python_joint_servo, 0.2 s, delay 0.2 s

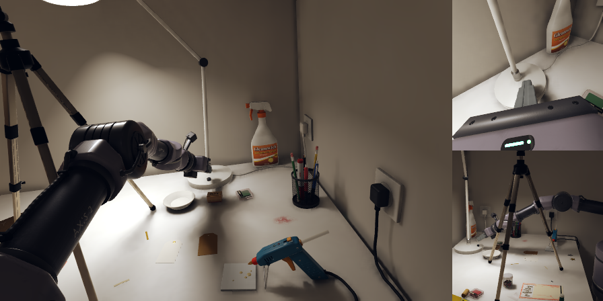R joints -41 73 46 -74 21 74, 708 493 72, 77 29 -56, 36 -93 0, 0. Torso joints 15. Camera 111 -221 480, 66 67 -35, 67 -73 -12
arm.servo_j([-0.719, 1.276, 0.805, -1.288, 0.365, 1.289])
arm.gripper.move(0.000)
torso.move(0.015)

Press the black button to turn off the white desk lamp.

arm.servo_j([-0.721, 1.376, 0.658, -1.163, 0.381, 1.145])
